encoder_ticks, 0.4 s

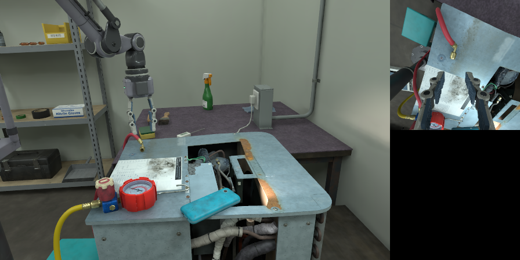R joints -52 32 139 -1 91 120, 283 351 90, 1 -3 -100, 93 36 0, 42. Camera 418 -401 332, 2 94 -33, 100 -4 -5
1460,2413,3628,2035,3083,3417,42

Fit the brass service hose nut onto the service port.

1425,2456,3647,2047,3075,3629,39
